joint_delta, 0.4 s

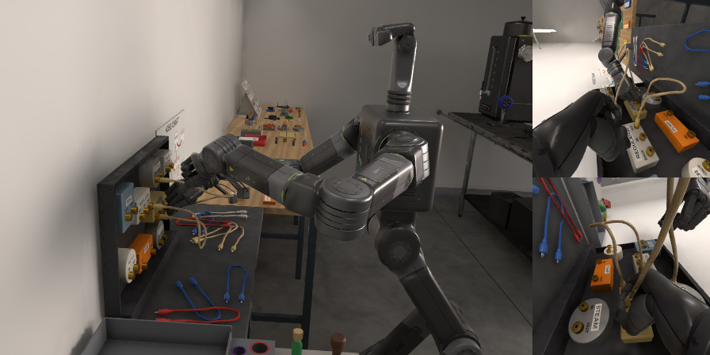R joints 48 12 -43 76 59 -37 -67, 632 47 985, 72 22 -66, 2 94 33, 0, tips 18 41 105, 19 50 107, 6 46 62, -10 43 56, -22 42 51. L joints 79 59 -71 99 106 -43 -86, 561 197 1115, 76 -14 -64, 17 98 -1, 5, tips 18 -32 106, 18 -62 108, 7 -43 74, -10 -40 66, -22 -39 60. Torso joints 351. Base. Camera 326 1340 1513, 2 -96 -29, -100 -3 4

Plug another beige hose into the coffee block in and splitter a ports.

R497500500511489498512500t502514492i503488491m500500501r500500500l501499501 L500501500502500500501501t500501500i500500500m500500500r500500500l500500500 B500500500
